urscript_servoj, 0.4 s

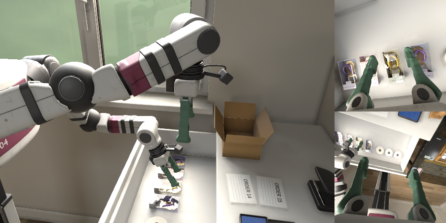R joints 105 0 16 -157 114 -152, 525 52 460, 0 0 -100, 0 -100 0, 100. L joints 6 32 88 -150 64 2, 470 319 75, 50 1 -87, 2 -100 0, 68. Torso joints 837. Camera 568 -500 779, -14 88 -46, 99 16 0
servoj([1.8410, -0.0026, 0.2740, -2.7404, 1.9811, -2.6610]) # right
rq_move(0) # right
servoj([0.1112, 0.5502, 1.5284, -2.6094, 1.1219, 0.0353]) # left
rq_move(83) # left
set_torso([0.837])

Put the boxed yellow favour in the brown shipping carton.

servoj([1.8426, -0.0022, 0.2700, -2.7403, 1.9789, -2.6621]) # right
servoj([0.1177, 0.5192, 1.4439, -2.6147, 1.0533, -0.0184]) # left
